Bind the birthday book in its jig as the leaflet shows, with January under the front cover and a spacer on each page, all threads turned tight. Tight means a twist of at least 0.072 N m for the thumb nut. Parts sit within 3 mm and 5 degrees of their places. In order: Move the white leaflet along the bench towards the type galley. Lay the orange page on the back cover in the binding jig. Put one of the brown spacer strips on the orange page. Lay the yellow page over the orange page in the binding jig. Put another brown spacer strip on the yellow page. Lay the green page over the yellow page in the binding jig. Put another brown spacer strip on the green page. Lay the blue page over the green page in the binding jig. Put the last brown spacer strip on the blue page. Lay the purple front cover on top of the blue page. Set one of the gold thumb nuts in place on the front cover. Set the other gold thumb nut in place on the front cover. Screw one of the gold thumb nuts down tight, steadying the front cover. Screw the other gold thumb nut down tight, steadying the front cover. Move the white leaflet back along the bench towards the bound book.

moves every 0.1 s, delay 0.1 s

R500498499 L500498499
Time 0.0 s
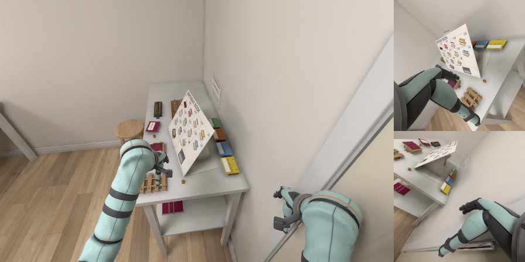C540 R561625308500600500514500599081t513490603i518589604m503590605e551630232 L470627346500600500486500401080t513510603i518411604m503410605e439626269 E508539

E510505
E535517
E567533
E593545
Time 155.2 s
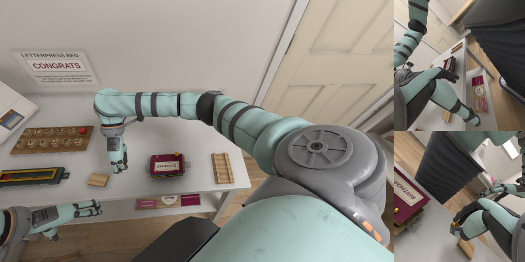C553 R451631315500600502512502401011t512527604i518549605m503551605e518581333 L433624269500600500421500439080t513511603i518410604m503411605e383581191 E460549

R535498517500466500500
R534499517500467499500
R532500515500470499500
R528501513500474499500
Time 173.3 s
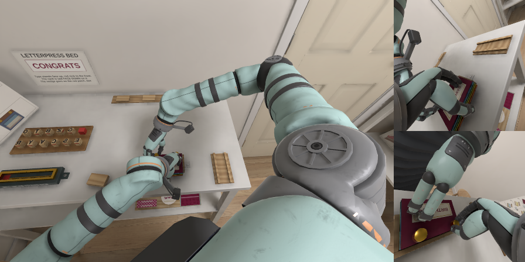C553 R472637326501600500416501446009t512530603i515553606m503549604e555561343 L487638311500600502464502407052t513493604i518428605m503428606e425604239 E460549

R501498497500534500500t501509497i501490497m500498499 L499505499
R500499497500518501500t500502499i499498499m500499500 L499506499
R501499498500499501500t501500500i497501500m500501500
R501499499501479500500t502499500i498502500e494501501
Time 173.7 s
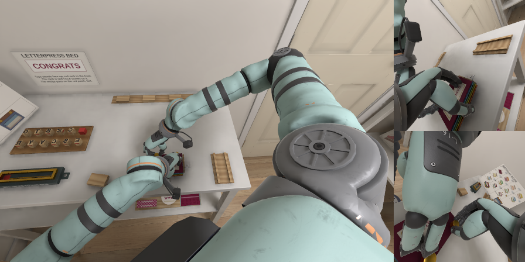C553 R472637326500600499404500474011t511528603i516553606m503550605e558558343 L487638311500600502464502407052t513493604i518428605m503428605e425604239 E460549

R500499500501466499500t501499500i499502500m500502500e491512500
R500499499500458499500t501498500i499502500m500502500 Lm501498501
R500499499499451500500t500497500i499503500m500503500
R499498499499447501500i499502499m501503499
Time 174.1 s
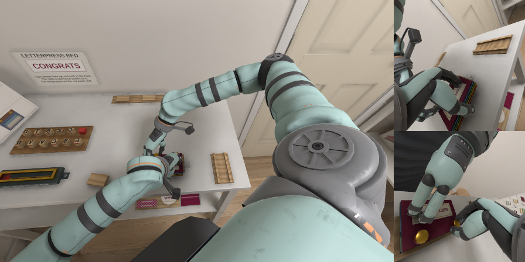C553 R472637326501600500438501422016t512527603i514557606m503554605e551564343 L487638311500600502464502407052t513493604i518428605m504428605e425604239 E460549

R498498499500445500500i500501500 Lm500498502
R498498499501445500500t500498500i502499499m501501500
R499499499501445500500t500498501i501499500m500501501e452501495
R499499499501445499500i502499500
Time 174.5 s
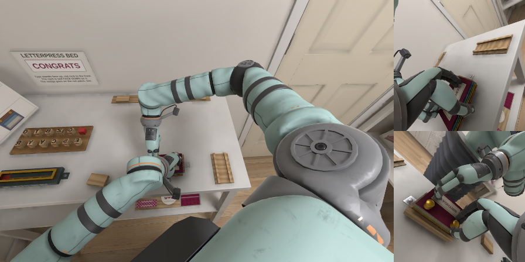C553 R472637326499600499517500401020t512524604i515557605m504556604e532567342 L487638311500600502464502407052t513493604i518428605m504428605e425604239 E460549

R499499499501445499500i502500500
R499499499501445499500i502499500 L499506498
R499499499502445499500t501499500
R499499499502445500500e475493493
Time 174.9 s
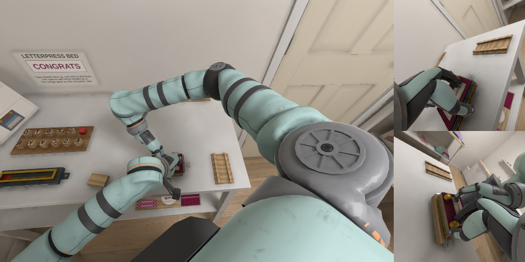C553 R472638326500600499584500446021t512523604i517556605m503556605e517567338 L487638311500600502464502407052t513493604i518428605m504427605e425604239 E460549

R500499499501445500500
R500499499501456499500t500505500i500495500m500495500
R500499500501479500500t500505500
R501499500501506500500i500499500 Lm499499503
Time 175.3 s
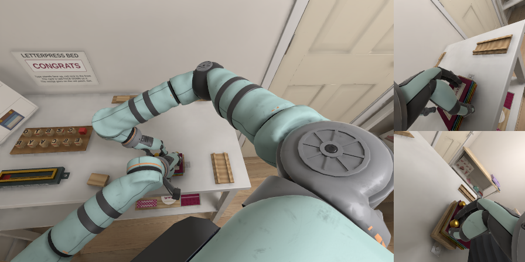C553 R471637326500600499600500504016t513525604i517555606m503553605e513566337 L488638311500600502464502407053t513493604i518428605m504427605e425604239 E460549

R501499500501533500500t500501500i500497499m501500500
R500499500500549500500t501510497i500491497m500498499
R501499501500554500500t502519493i500485495m500495498 Lm500499502
R501499501500555500500t503526488i499481492m500492496
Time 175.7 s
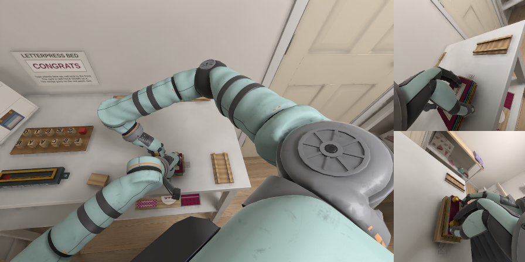C553 R472637326500600500583500444010t512528604i518552605m503550604e516565338 L488638311500600502464502407052t513493604i518428605m503428606e425604239 E460549

R501498500500555501500 Lm500499502
R502498500499555501500i498482493m501493498
R502498499499555501500t505522490m501494498e541498509 L499506498
R502497499500554500500t505521491i500484494
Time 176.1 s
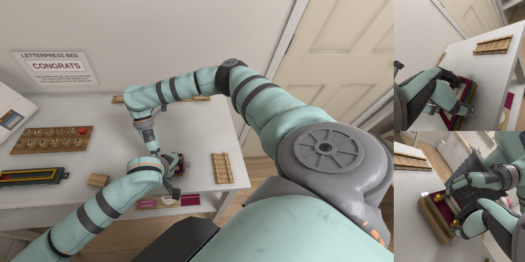C553 R472638326500600500513500401009t512529604i515552605m504549604e532565342 L487638311500600502464502407052t513493604i518428605m503428606e425604238 E460549

R502497499500554500500t504519492i502485495m500496498
R501498499500555501500t503516494i502487496
R502498498500555501500t503513495i501489496m500497498
R502498498500551500500t503511496i500491497m500498499e530483500
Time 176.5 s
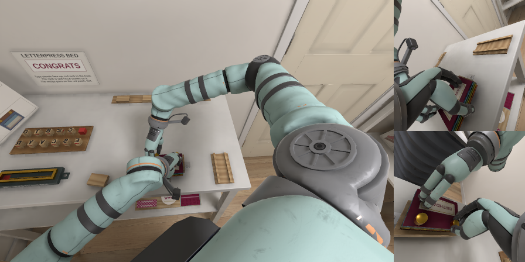C553 R472637326501600500435501424009t512529604i518552606m503550604e551563343 L487638311500600502464502407052t513493604i518428605m503428606e425604239 E460549

R501499498500543500500t503509497i500492497m500498499 Lm500499501
R501499498500538501500i499491497
R501498497500529501500t504511496i499489496m500496498e510495499
R501498497500514501500t504513496i498488496
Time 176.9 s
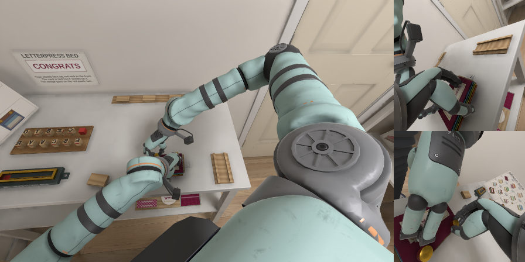C553 R472637326501600500404500472009t512529603i518552605m503550604e556557343 L487638311500600502464502407052t513493604i518428605m503427605e425604239 E460549

Rt504515495i499487495
Ri499486495m501495499
L499505498
R500498498t502508497i499492497m500497499
R500497498t500501500i499499500m500500499
R500498498500491500500t500499500i499501500m499501499
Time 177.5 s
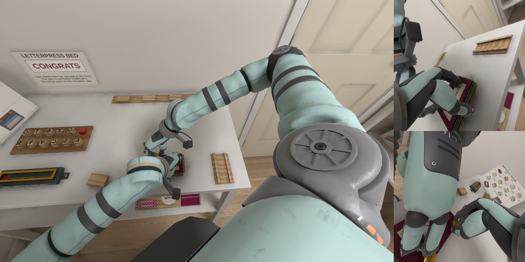C553 R472637326500600500403500475009t512529604i518552605m503550605e557557343 L487638311500600502464502407052t513493604i518428605m503428605e425604239 E460549

R500498499501477499500t500499500i500502500m500502500e493502501 Lm500499502
R500498500501467499500t500498500i500502500m500502500
R500498499500460500500t500498500i500502500m500503500 L499506498
R499499498499452501500m500503500
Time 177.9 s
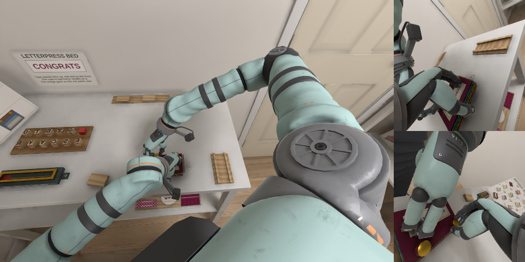C553 R472637326501600501419501442014t512527604i518556606m503552605e553561343 L487638311500600502464502407052t513493604i518428605m503428605e425604239 E460549

R499498499499447500500t500498500
R499498500500446500500
R498498499500445500500t501497500e453504498
R498499499500445499500m501501500
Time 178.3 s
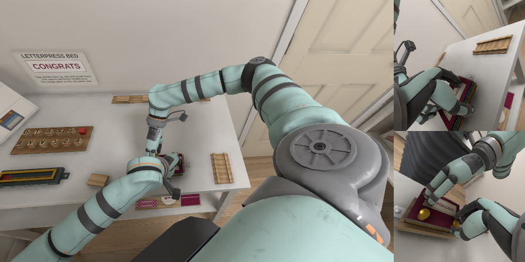C553 R472637326499600500485500401018t511525604i518556606m503555605e536566343 L487638311500600502464502407052t513493604i518428605m503428605e425604239 E460549

R498499500501445499500
R499499499502445500500
R500499499502445500500t500499501m500501501 Lm500499502
R500499499501445499500
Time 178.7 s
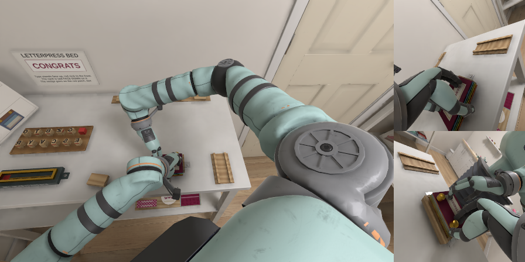C553 R472637326499600499564500423020t512523604i518556606m504556605e520566339 L488638311500600502464502407052t513493604i518428605m504428605e425604239 E460549

R499498499501445499500e474493491 Lm500499503
R499499499502445500500
R499499499502456500500t500506500i500494500m500495500
R500499500501479500500m500494500
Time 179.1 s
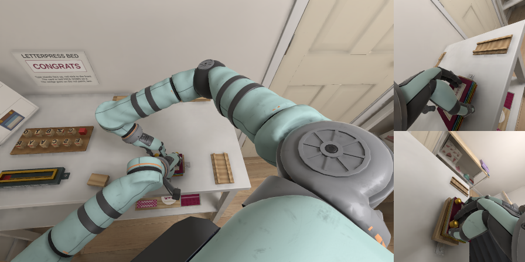C553 R471637326500600499600500494021t512523605i518556606m503557606e512565337 L488638311500600502464502407052t513493604i518428605m504428606e425604239 E460549

R501499500500506500500
R501499501500533500500t501506498i499494498m500499499
R500499501500549500500t500501500i500496499m500498500 L499506499
R500499501500554500500t501501500i500496499 Lm500499501
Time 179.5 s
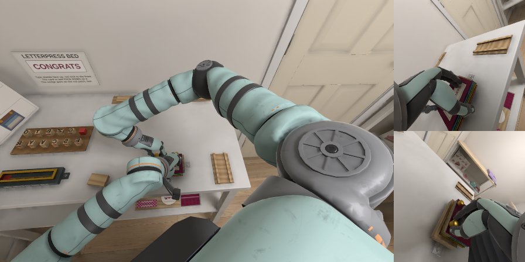C553 R471637326500600500596500472012t512528604i518553606m503552605e514565338 L487638311500600502464502407052t513493604i518428605m503428606e425604239 E460549

R501499500500555500500i500495499m500499500
R502499500500555500500t501505498i499493498m500499499
R502498500500555500500t501508497i499492497m500498498e536499510
R501498500500555500500t501507498i499495498m500499499
